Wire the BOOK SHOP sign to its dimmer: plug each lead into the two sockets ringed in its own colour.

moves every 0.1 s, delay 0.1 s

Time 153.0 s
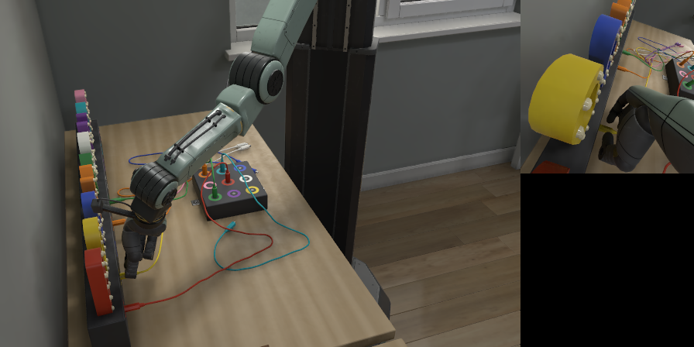C533 R435698454479590463482534592011t519535628i523578630m508552581r486549572e506612513

R516489510t502500500i500499500m500501505r500500504
R513492507
R508496504i500499500r500500502
Rm500500501
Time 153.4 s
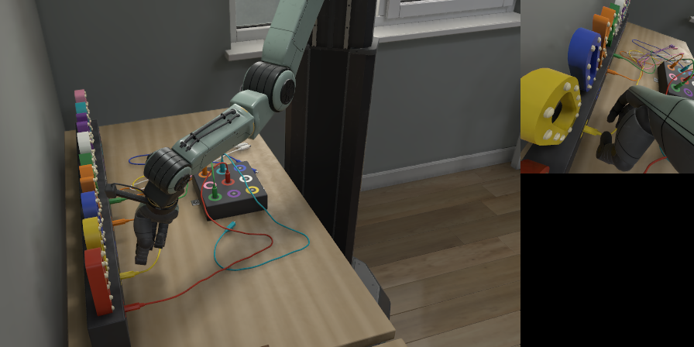C533 R441692458479590462482534592011t522536629i523578630m508552589r486548579e512620520

hold
hold
hold
hold
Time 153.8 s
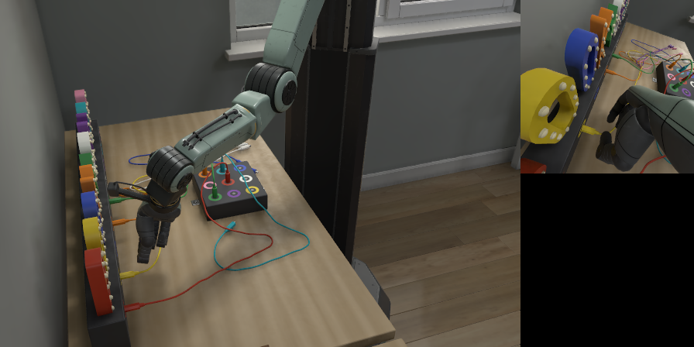C533 R441692458479590463482534592010t522535629i523577631m508552589r486548580e513620520

R500493500
R500486500
R500479500
R500475500
